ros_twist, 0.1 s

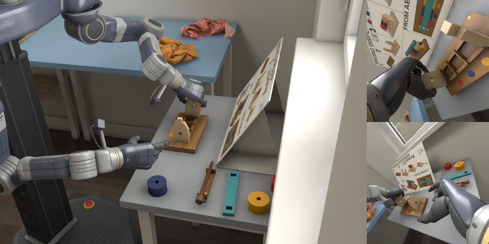R 406 68 134, -26 91 -33, 96 27 -1, 53, tips 15 0 124, 15 93 125, 6 43 74, -10 41 66, -21 40 59. L 373 368 81, -24 54 -81, -96 -24 13, 34, tips 15 -13 124, 14 -78 125, 6 -45 62, -10 -42 56, -22 -42 51. Base. Camera 1034 -723 895, -45 69 -57, 86 51 -5

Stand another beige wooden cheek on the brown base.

right_twist: {linear: {x: 0.000, y: 0.000, z: 0.000}, angular: {x: 0.00, y: 0.00, z: 0.00}}
right_gripper: {position: 0.053}
right_thumb: {thumb_x: 0.000, thumb_y: 0.000, thumb_z: 0.000}
right_index: {index_x: 0.000, index_y: 0.000, index_z: 0.000}
right_middle: {middle_x: 0.000, middle_y: 0.000, middle_z: 0.000}
right_ring: {ring_x: 0.000, ring_y: 0.000, ring_z: 0.000}
right_little: {little_x: 0.000, little_y: 0.000, little_z: 0.000}
left_twist: {linear: {x: -0.003, y: -0.034, z: -0.019}, angular: {x: 0.53, y: -0.05, z: -0.04}}
left_gripper: {position: 0.018}
left_thumb: {thumb_x: 0.000, thumb_y: 0.000, thumb_z: 0.000}
left_index: {index_x: 0.000, index_y: 0.000, index_z: 0.000}
left_middle: {middle_x: 0.000, middle_y: 0.000, middle_z: 0.000}
left_ring: {ring_x: 0.000, ring_y: 0.000, ring_z: 0.000}
left_little: {little_x: 0.000, little_y: 0.000, little_z: 0.000}
cmd_vel: {linear: {x: 0.000, y: 0.000}, angular: {z: 0.00}}
